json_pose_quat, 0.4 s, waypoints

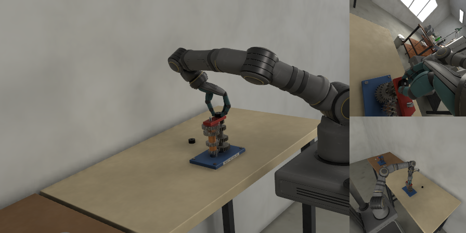R 449 62 151, 0 0 -100, -84 -55 0, 16, tips 13 24 104, 21 52 105, 4 52 105. Base. Camera -443 1202 624, 66 -69 -31, -74 -66 -11
{"arm": {"position": [0.449, 0.062, 0.151], "rotation": [0.001, 0.879, -0.477, 0.001], "gripper": 0.016, "thumb": [0.013, 0.024, 0.104], "index": [0.021, 0.052, 0.105], "middle": [0.004, 0.052, 0.105]}, "base": [0.000, 0.000, 0.000]}

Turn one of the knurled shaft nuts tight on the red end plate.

{"arm": {"position": [0.448, 0.060, 0.162], "rotation": [0.001, 0.895, -0.447, 0.001], "gripper": 0.018, "thumb": [0.013, 0.023, 0.104], "index": [0.021, 0.053, 0.105], "middle": [0.004, 0.053, 0.105]}}
